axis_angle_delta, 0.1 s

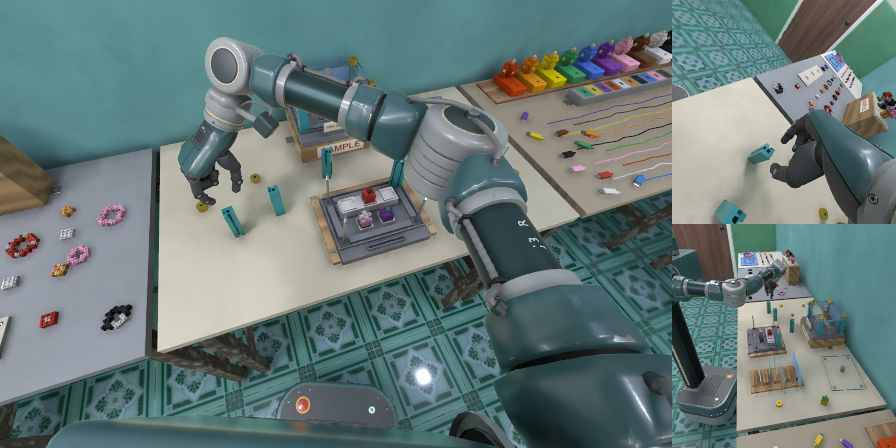R 452 239 127, 1 0 -100, -64 77 -1, 21, tips 15 22 124, 15 72 126, 7 43 74, -10 40 66, -21 40 59. Base. Head 3 57. Camera 124 5 545, 54 3 -84, 6 -100 0

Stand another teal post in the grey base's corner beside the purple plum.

position: 0.0 0.5 -1.4; rotation: 0.37 0.77 0.52 0.5; gripper: 2.1; thumb: 0.0 0.0 0.0; index: 0.0 0.0 0.0; middle: 0.0 0.0 0.0; ring: 0.0 0.0 0.0; little: 0.0 0.0 0.0
base: 0.0 0.0 0.0
